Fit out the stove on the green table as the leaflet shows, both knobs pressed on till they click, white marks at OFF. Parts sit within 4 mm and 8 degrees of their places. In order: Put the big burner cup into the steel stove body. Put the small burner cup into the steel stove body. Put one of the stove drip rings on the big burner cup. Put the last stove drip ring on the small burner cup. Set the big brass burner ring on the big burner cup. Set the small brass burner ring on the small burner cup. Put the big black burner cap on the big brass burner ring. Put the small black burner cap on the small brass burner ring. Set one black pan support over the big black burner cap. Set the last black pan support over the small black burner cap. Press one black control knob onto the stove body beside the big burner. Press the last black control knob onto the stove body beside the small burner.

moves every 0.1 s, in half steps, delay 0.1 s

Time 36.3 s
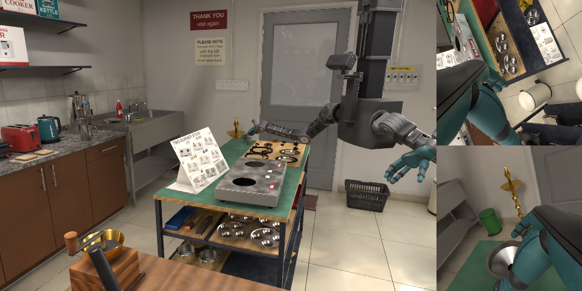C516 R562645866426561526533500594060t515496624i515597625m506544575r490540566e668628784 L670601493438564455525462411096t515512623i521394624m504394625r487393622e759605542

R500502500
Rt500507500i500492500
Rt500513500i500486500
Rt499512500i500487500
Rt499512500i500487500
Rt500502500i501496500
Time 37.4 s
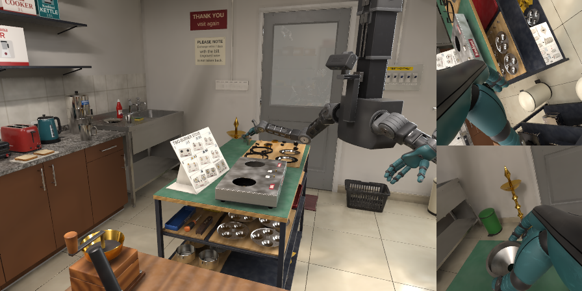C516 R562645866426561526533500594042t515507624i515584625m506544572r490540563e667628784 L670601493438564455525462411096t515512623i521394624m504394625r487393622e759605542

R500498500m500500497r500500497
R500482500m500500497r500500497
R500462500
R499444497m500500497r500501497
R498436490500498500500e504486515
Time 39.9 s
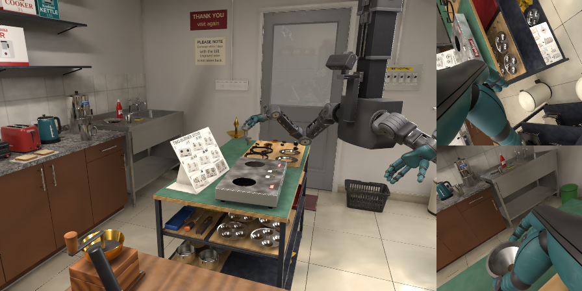C516 R553604755428562468459500591042t515507625i514584625m507545562r490543556e664630780 L670601493438564455525461411096t515512623i521394624m504394625r487393622e759605542

R490492378500474500500e455498474
R490496378498474499500e453500467
R490498378498476499500e454504460
R489498380499476502500e454502456
R487498379499474502500e454504450
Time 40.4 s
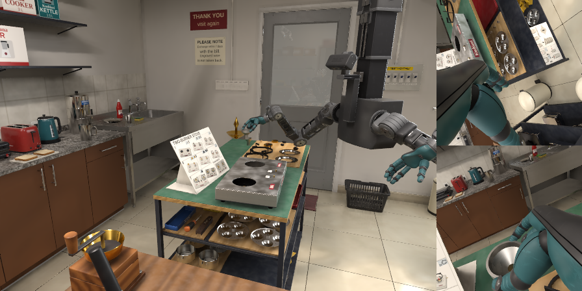C516 R550603719438562452439500579042t515507625i514584625m507545562r490543556e650630770 L670601493438564455525461411096t515512623i521394624m504394625r487393622e759605542

R490500378498474499500e454504445
R490502378498476499500e457502442
R490506378500476500500
R490510378500474500500
R490514378500474500500
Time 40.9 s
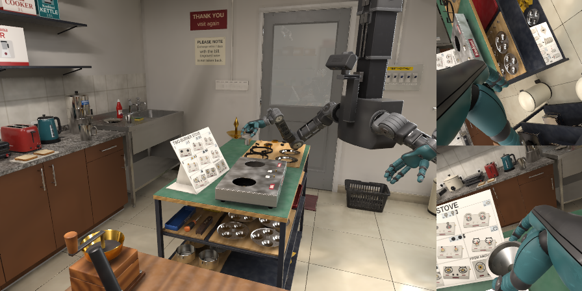C516 R547604689449562440424500565042t515507625i514584625m507545562r490543556e640631758 L670601493438564455525461411096t515512623i521394624m504394625r487393622e759605542

R489518380499476502500e473498441
R489522380499476502500e475496441
R490526382498476499500e479496438
R490528382498476499500e482496436
R490532382500476500500e484492436
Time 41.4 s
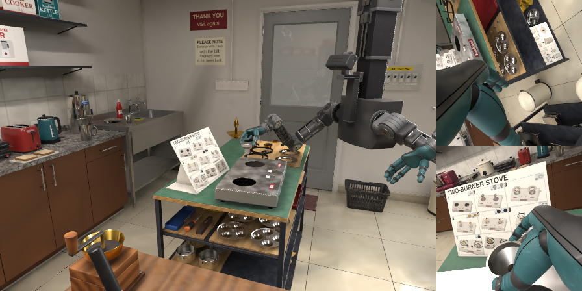C516 R545609656464562430411500546042t515507625i514584625m507545562r490543556e633630741 L670601493438564455525461411096t515512623i521394624m504394625r487393622e759605542

R488536386500478500500e486490437
R489536399498480499500e489490445
R491532415497484501500e486484461
R494526439499488502500e481478483
R495518461500492500500e485482489
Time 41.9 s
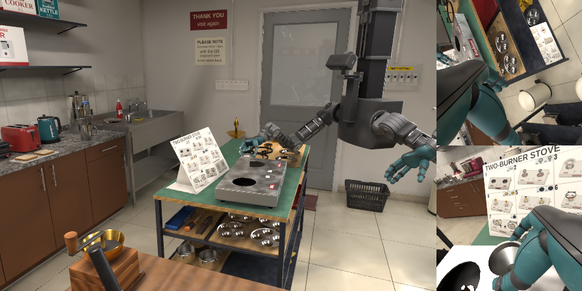C516 R543619628477562425404500529042t515507625i514584625m507545562r490543556e627626725 L670601493438564455525461411096t515512623i521394624m504394625r487393622e759605542

R496510483
R501502494
hold
hold
hold
hold
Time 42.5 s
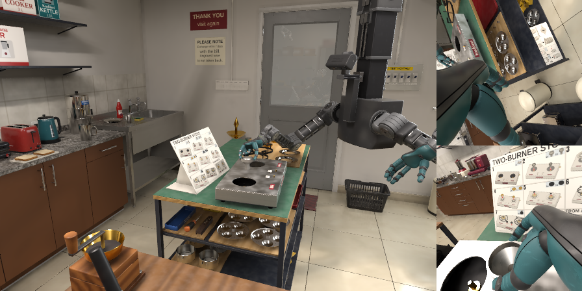C516 R542620625479562424404500527042t515507625i514584625m507545562r490543556e627625724 L670601493438564455525462411096t515512623i521394624m504394625r487393622e759605542

R496500485e489486495
R493500466e481474488
R488500442e482470462
R486502426
R485502415
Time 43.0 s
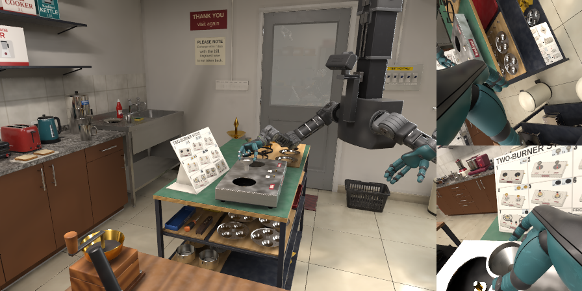C516 R541620619479562424404500527042t515507625i514584625m507545562r490543556e624621720 L670601493438564455525462411096t515512623i521394624m504394625r487393622e759605542

R484500410
R484502410e496450418
R486506417e493440430
R489520445e494452454
R493536471e497474477
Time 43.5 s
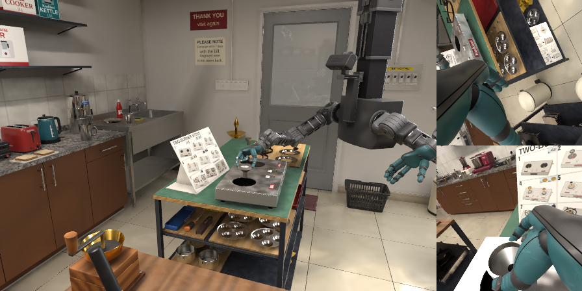C516 R537621596479562424404501527042t515507625i514584625m507545562r490543556e622609699 L670601493438564455525461411096t515512623i521394624m504394625r487393622e759605542

R498544490500500500500e498490495
R499538497e499496502
R499530502e498496506
R499526502e498498504
R500524500e497498501
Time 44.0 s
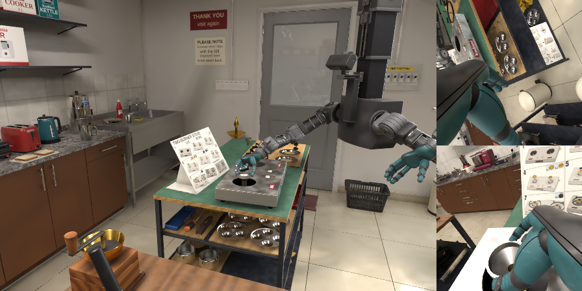C516 R536631592479562424404500527042t515507625i514584625m507545562r490543556e622605697 L670601493438564455525462411096t515512623i521394624m504394625r487393622e759605542

R500524500e498498499
R499522502e499498502
R500518500e500498500
R500512500
R500504500
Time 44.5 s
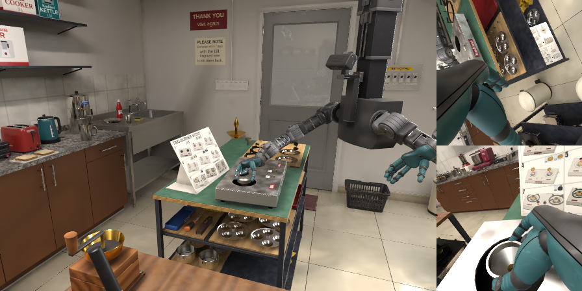C516 R536637592479562424404500527042t515507625i514584625m507545562r490543556e622605697 L670601493438564455525462411096t515512623i521394624m504394625r487393622e759605542

hold
hold
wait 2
Rt501515499i501486499e497492503
Rt500505500i500495500
Rt500499500i500501500
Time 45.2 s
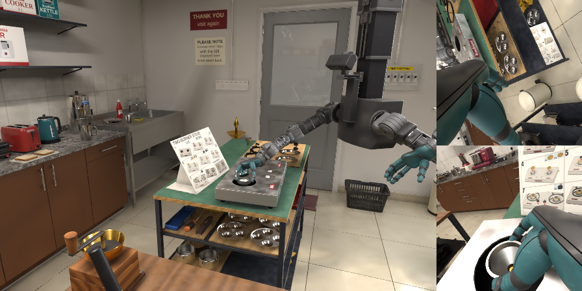C516 R536637592479562424404500527042t515507625i514584625m507545562r490543556e621604697 L670601493438564455525462411096t515512623i521394624m504394625r487393622e759605542

Rt500497500i500503500
Rt500495500i500505500
Rt499495500i500507500m500499505r500498504
Rt500497500i501505500m500498507r500499505
Rt500501500i501502500m499499508r500499505
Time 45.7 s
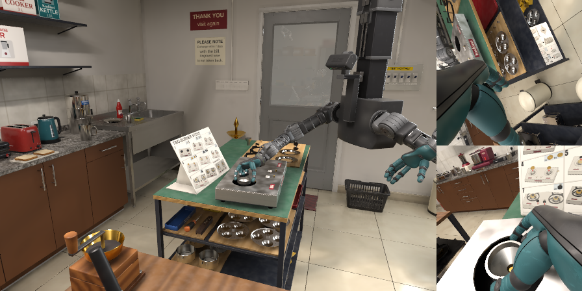C516 R536637592479562424404500527051t515501625i514591625m507544565r490542558e621604697 L670601493438564455525462411096t515512623i521394624m504394625r487393622e759605542

R500496500t500498500i500503500m499500506r500499506
R503488508i500503500m500500505r500499505e490494518
R503480519m500500503r500499504e481490533
R505474528m500500502e479490548
R506470535
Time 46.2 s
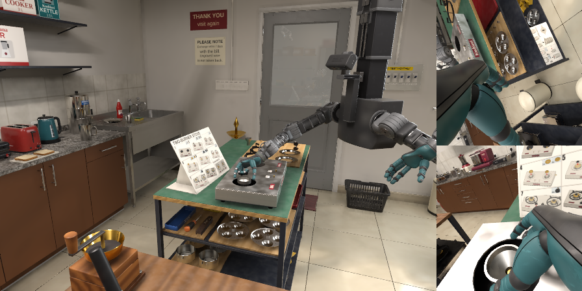C516 R536634594479562424404500527055t515499625i515594625m506543574r490540565e619603700 L670601493438564455525462411096t515512623i521394624m504394625r487393622e759605542

R506464546
R505462554
R504462556
R505466550
R503472538
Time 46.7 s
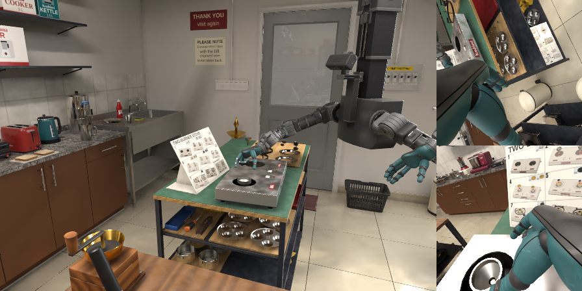C516 R538625607479562424404500527055t515499625i515594625m506544574r490540566e615602716 L670601493438564455525462411096t515512623i521394624m504394625r487393622e759605542

R501482527
R501490513
hold
hold
hold
Re506516496
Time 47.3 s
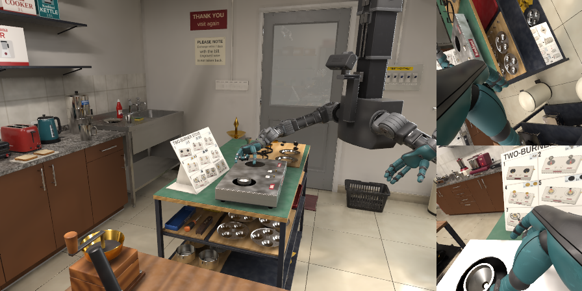C516 R538621612479562424404500527055t515499625i515594625m506544574r490540566e614602723 L670601493438564455525462411096t515512623i521394624m504394625r487393622e759605542

Re516536489
Re521546481
Re525548478
Re528548475
Re530546471
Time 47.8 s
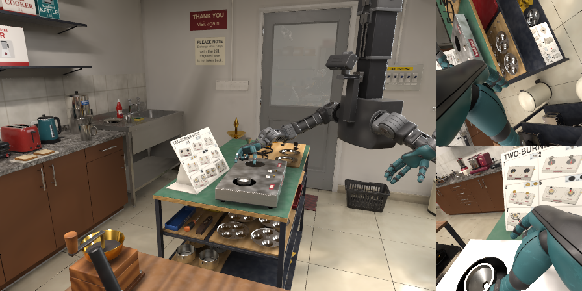C516 R538621612479562424404500527055t515499625i515594625m506544574r490540566e619613718 L670601493438564455525462411096t515512623i521394624m504394625r487393622e759605542

R501500498e531542468
Re531536468
hold
hold
hold
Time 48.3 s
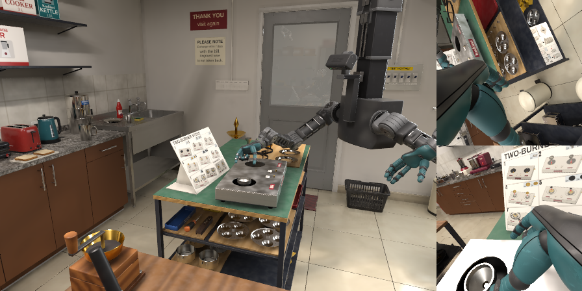C516 R539621612479562424404501527055t515499625i515594625m506544574r490540566e625620712 L670601493438564455525461411096t515512623i521394624m504394625r487393622e759605542

hold
hold
R504498517500502500500t500504500i500496500
R507494538500506500500i500495501
R512494562500512500500i500497500e500514555
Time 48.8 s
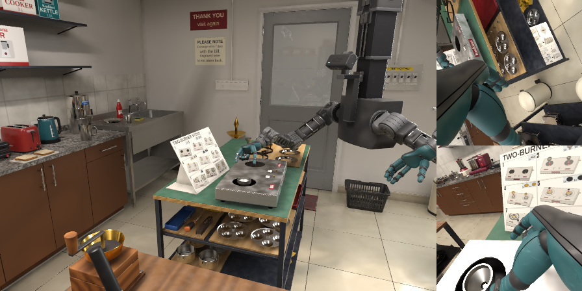C516 R539621616478562425404500529051t515502625i515591626m506544574r490540566e625621715 L670601493438564455525462411096t515512623i521394624m504394625r487393622e759605542

R517492577500514500500t500505500i500495500e504518567
R519490591500516500500t500501500i500500499e515528565
R522490601501518498500
R522492605501520498500t500498500i500503500
R520494605500520500500
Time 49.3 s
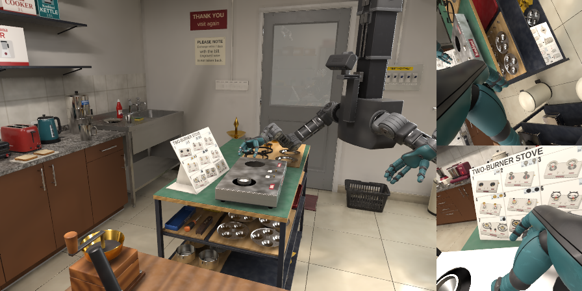C516 R544618637467562428409500542048t515504625i515590625m506544574r490540566e628626729 L670601493438564455525462411096t515512623i521394624m504394625r487393622e759605542

R520494605500520500500e525516572
R519494606503518499500
R518496606503518499500
R518498606500520500500
R518498606500520500500e533502569
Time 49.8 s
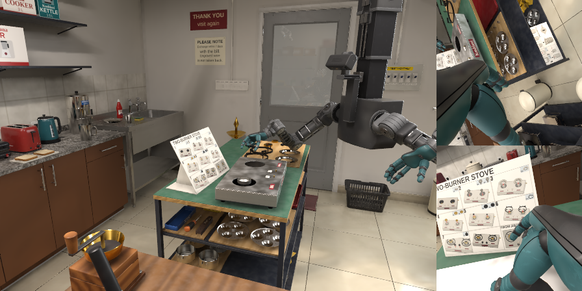C516 R548617666455562436418500557049t515503625i515591625m506544574r490540566e635631748 L670601493438564455525462411096t515512623i521394624m504394625r487393622e759605542

R518500606501520498500e533496571
R515500607501520498500e536494568
R516500605500520500500e541492566
R518502604500520500500
R518504606501520498500
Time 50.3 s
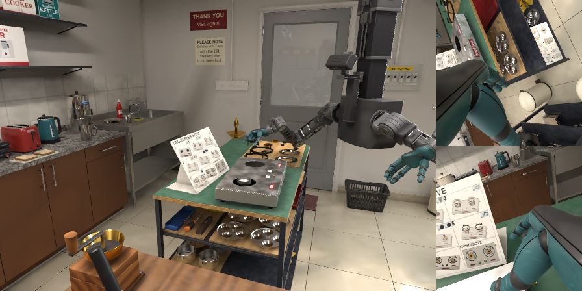C516 R553617694444562445430500571049t515503625i515591625m506544574r490540566e645630766 L670601493438564455525462411096t515512623i521394624m504394625r487393622e759605542

R518502606503520499500
R518502604502520501500e549478563
R521504603500520500500e554474562
R521504603501518498500e558474558
R523504604501518498500e561476550
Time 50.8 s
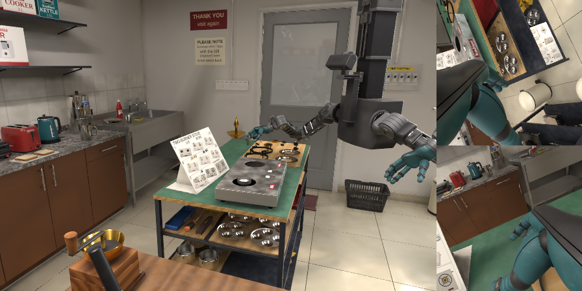C516 R559618725435563457445500583049t515503625i515591625m506544574r490540566e662624785 L670601493438564455525462411096t515512623i521394624m504394625r487393622e759605542

R523504604500520500500e562480542
R525506604500520500500
R525504603501520498500
R526506601503520499500
R526506601502520501500e566508503
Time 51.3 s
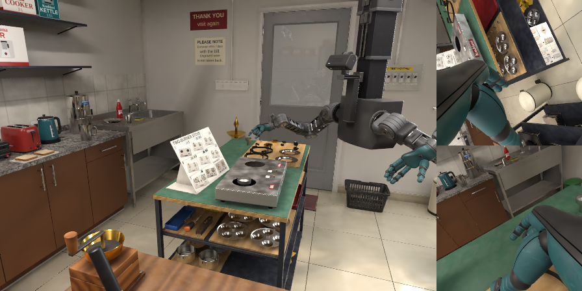C516 R565619753429563469460500592049t515503625i515591625m506544574r490540566e680622793 L670601493438564455525462411096t515512623i521394624m504394625r487393622e759605542

R528508601500520500500e564508499
R529508604501520498500e559510495
R527508603501520498500e554512491
R526508601502520501500e549512488
R526510601502520501500e544510489
